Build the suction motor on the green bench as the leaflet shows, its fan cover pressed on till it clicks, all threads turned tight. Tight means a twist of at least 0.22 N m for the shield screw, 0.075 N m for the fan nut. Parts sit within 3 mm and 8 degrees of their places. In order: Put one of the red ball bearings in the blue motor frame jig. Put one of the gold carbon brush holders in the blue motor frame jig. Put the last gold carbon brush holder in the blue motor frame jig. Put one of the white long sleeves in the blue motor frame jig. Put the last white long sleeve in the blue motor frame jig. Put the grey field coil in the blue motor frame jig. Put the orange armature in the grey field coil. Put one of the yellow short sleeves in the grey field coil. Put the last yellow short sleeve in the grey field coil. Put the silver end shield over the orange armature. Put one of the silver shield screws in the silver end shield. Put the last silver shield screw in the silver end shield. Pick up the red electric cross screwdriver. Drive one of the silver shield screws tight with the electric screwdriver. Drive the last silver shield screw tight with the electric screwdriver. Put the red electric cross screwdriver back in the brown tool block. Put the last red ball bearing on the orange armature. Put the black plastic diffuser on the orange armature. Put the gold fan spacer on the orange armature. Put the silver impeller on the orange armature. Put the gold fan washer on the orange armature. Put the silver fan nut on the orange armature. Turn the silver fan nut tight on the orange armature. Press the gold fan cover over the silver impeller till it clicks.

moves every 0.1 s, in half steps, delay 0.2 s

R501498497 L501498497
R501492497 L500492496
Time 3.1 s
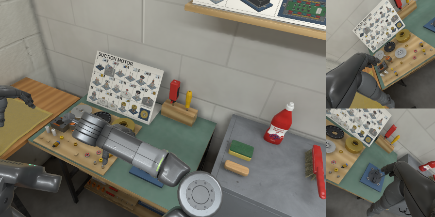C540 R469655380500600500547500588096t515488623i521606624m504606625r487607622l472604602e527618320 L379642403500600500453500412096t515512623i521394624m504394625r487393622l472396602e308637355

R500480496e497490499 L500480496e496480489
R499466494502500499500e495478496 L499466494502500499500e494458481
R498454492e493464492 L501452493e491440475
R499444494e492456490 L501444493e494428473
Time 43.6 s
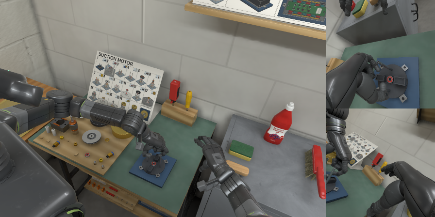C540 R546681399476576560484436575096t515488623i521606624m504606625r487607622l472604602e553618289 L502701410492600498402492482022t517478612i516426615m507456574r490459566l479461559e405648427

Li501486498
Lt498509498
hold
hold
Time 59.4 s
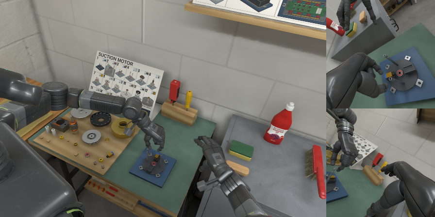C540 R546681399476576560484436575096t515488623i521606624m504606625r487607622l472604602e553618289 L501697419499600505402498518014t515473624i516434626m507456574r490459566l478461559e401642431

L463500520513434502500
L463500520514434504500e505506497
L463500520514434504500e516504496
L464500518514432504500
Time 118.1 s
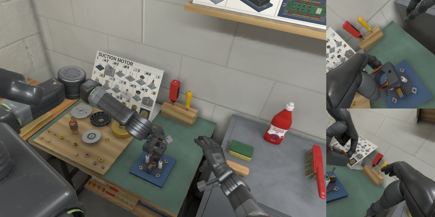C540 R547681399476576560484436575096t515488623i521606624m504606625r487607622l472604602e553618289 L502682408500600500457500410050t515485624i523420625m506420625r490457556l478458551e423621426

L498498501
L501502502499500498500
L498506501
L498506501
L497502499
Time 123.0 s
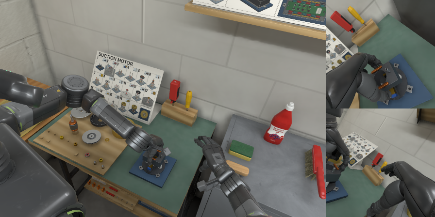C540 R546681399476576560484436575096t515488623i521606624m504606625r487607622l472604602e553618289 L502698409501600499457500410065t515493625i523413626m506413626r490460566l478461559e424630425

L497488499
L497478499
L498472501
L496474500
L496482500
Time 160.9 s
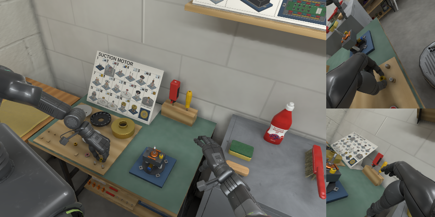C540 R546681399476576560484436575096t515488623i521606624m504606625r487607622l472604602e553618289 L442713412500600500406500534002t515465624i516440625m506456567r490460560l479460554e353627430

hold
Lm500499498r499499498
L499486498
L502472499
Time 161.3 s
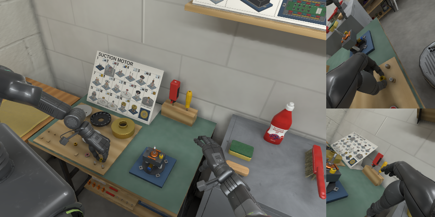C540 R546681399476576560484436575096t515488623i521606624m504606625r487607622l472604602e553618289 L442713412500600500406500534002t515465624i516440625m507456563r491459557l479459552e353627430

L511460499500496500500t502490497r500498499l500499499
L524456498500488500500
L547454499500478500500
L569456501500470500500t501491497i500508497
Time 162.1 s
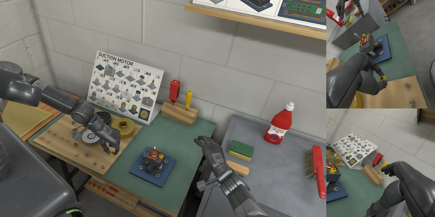C540 R546681399476576560484436575096t515488623i521606624m504606625r487607622l472604602e553618289 L458699412500600500401500512003t516466624i516439625m507455563r490457556l478458551e360624433

L590452498502458499500t500495498e591494512
L590452498502460499500t500494498
L589454499502460499500t500493498i501507498m500500499r500500499
L582458500500462500500t501492498r500499498l500499499
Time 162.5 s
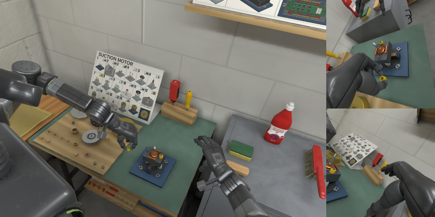C540 R546681399476576560484436575096t515488623i521606624m504606625r487607622l472604602e553618289 L476690412500600500401500484004t516466624i516440625m507455565r490458558l479459553e377624436

L568470499499468498500i501508498m500500498
L550486500501478497500t501492498
L525506500502488499500l500500499
L506518499t501494498i501506498
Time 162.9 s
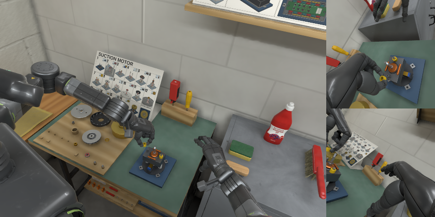C540 R547681399476576560484436575096t515488623i521606624m504606625r487607622l472604602e553618289 L492683412500600499408500462003t516465624i516440625m507455564r490457557l478458552e396623435

L496516500t500496499i500504499m500500501l500500501
L496508500m500500502r500501501l501501502
Lr500501502
Lm500500502
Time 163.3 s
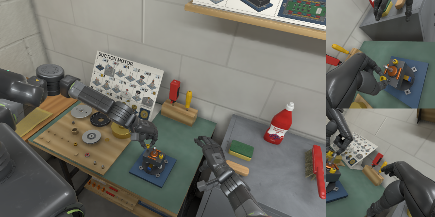C540 R546681399476576560484436575096t515488623i521606624m504606625r487607622l472604602e553618289 L494685412500600500409500458004t516466624i516440625m507455564r490457557l478458552e400625434

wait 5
L496498500
hold
hold
hold
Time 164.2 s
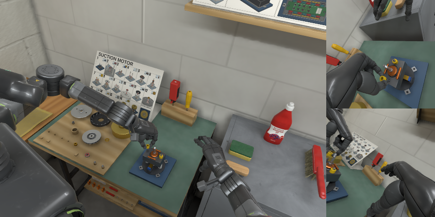C540 R546681399476576560484436575096t515488623i521606624m504606625r487607622l472604602e553618289 L494686412500600500409500458004t515466624i515439625m507456566r490458558l479459553e400626434

L499500498501500497500
L498502496500500496500
L498504496500500496500
L499504498e500500500
L497504499501500497500e502498499
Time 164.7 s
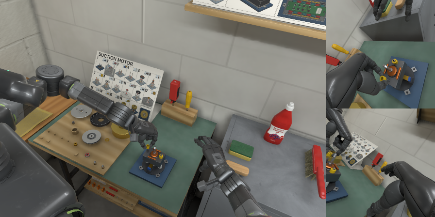C540 R546681399476576560484436575096t515488623i521606624m504606625r487607622l472604602e553618289 L494686412501600500409501458004t515466624i515439625m507456566r490458558l479459553e399626434

hold
L497498499
hold
hold
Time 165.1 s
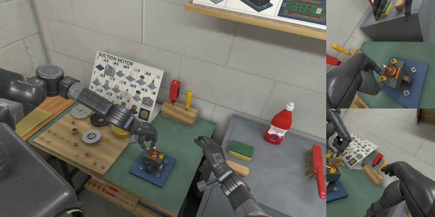C540 R546681399476576560484436575096t515488623i521606624m504606625r487607622l472604602e553618289 L494687412503600500409503458004t515466624i515439625m507456566r490458558l479459553e399626434

L498502501501500502500
L498508501503500501500
L499510498
L497510499
L497506499
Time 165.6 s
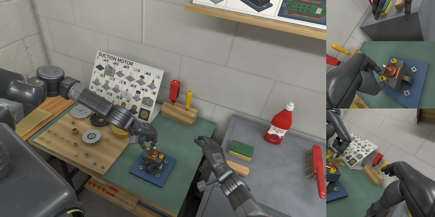C540 R546681399476576560484436575096t515488623i521606624m504606625r487607622l472604602e553618289 L495688412502600501409503458004t515466624i515439625m507456566r490458558l479459553e399627434

hold
hold
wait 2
L497504499
L497508499
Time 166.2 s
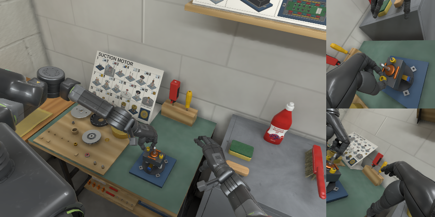C540 R546681399476576560484436575096t515488623i521606624m504606625r487607622l472604602e553618289 L495690412502600502409503458004t515466624i515439625m507456566r490458558l479459553e400628434

L497512499
L497510499
hold
hold
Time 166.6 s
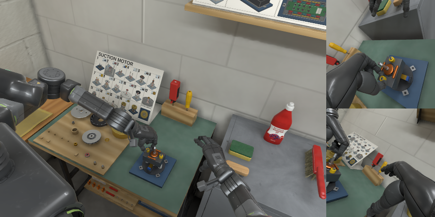C540 R546681399476576560484436575096t515488623i521606624m504606625r487607622l472604602e553618289 L495692412502600501409503458004t515466624i515439625m507456566r490458558l479459553e400629434

hold
L497498499498500501500t500498499i501502499
Lt500501500i500501500
L498498501i500499500
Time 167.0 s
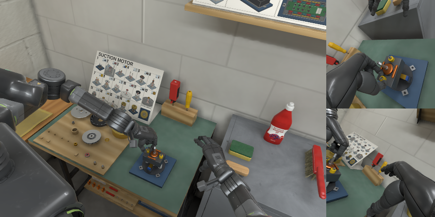C540 R546681399476576560484436575096t515488623i521606624m504606625r487607622l472604602e553618289 L494692412502600501409503458004t515466624i515439625m507456566r490458558l479459553e400629434

Lt500502500i499498500
Lt500502500i499497500
Lt500503500
Lt500503500i500498500m500500502r500500502l500500502
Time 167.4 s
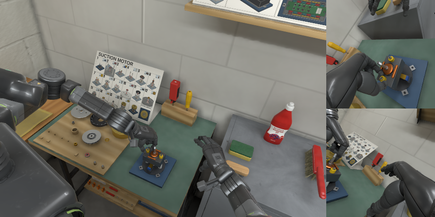C540 R546681399476576560484436575096t515488623i521606624m504606625r487607622l472604602e553618289 L495692412502600501409502459006t515468624i515438625m507455566r490458558l479459553e400629434

Lm500502504r500500503
Li500499500m500501504r500500504
Lt500501500m500501504l500500502
hold
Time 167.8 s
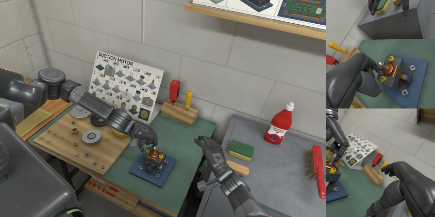C540 R546681399476576560484436575096t515488623i521606624m504606625r487607622l472604602e553618289 L495692412502600501409502458010t515471624i515435625m507457569r490458561l478459555e400629434

Lm499500502r499500502
Lm499500502l500500502
Lr500500502
Lm500499502r500501501
L497496499r500501501l500501501
L497486499r500501501
L493474504
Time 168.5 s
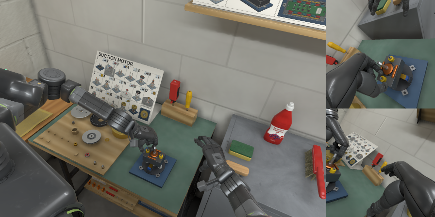C540 R546681399476576560484436575096t515488623i521606624m504606625r487607622l472604602e553618289 L495692412502600501409502458011t515471624i515435626m506457573r490459565l478460558e400629434

L470472521l501500501
L445480542l501500501
L424496560502502499500e408486512
L412506572e396486507
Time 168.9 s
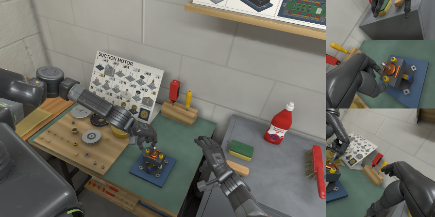C540 R547681399476576560484436575096t515488623i521606624m504606625r487607622l472604602e553618289 L493689413502600501409502458011t515471624i515435626m506456574r490459566l478460559e397627434

L406510575500502500500e393488500
L408510574e396490493
L408512574500502500500e399490487
L408512574500504500500
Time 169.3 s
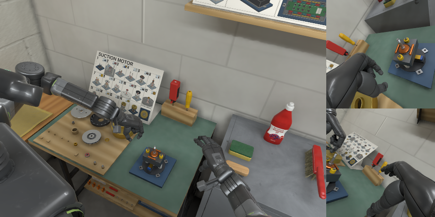C540 R546681399476576560484436575096t515488623i521606624m504606625r487607622l472604602e553618289 L477689426502600502409503459011t515471624i515435626m506456574r490460566l479460560e378625436

L408510574
L409510575499502498500
L411510574
L410512573500502500500
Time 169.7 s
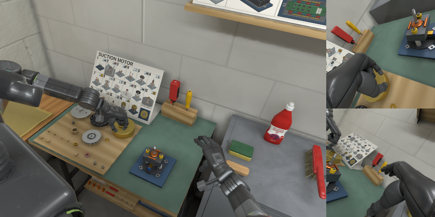C540 R546681399476576560484436575096t515488623i521606624m504606625r487607622l472604602e553618289 L458692441502600501408503461011t515471624i515435626m506456574r490460566l479460560e358623432

L408512574e444488474
L408510574502504499500
L410510573
L408512574
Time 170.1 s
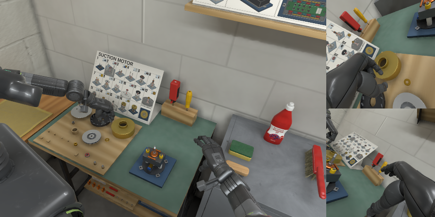C540 R546681399476576560484436575096t515488623i521606624m504606625r487607622l472604602e553618289 L440695456503600501407503462011t515471624i515435626m506456574r490460566l479460560e345622427

L410512573500502500500
L408510574500504500500
L410510573
L410510573
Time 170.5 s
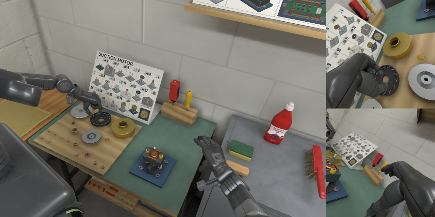C540 R546681399476576560484436575096t515488623i521606624m504606625r487607622l472604602e553618289 L422697472504600501407504464011t515471624i515435626m506456574r490460566l479460560e338623422

L418512566502502499500
L429514557e510512506
L456520536e514508508
L481522515501502502500
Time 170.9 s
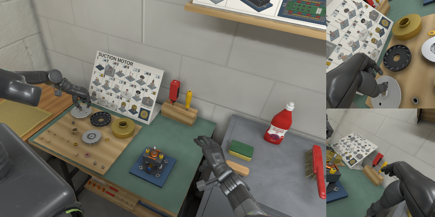C540 R546681399476576560484436575096t515488623i521606624m504606625r487607622l472604602e553618289 L404700486504600501406504465011t515471624i515435626m506456574r490460566l479460560e336626421

L496516500
hold
L501498497
hold
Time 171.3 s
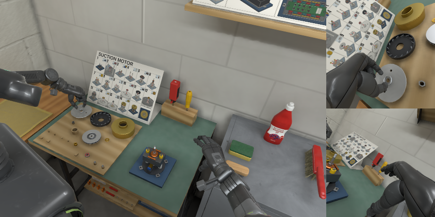C540 R546681399476576560484436575096t515488623i521606624m504606625r487607622l472604602e553618289 L398704491504600501406504466011t515472624i515435626m506456574r490460566l479460560e339627423

hold
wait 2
L503496496
hold
hold
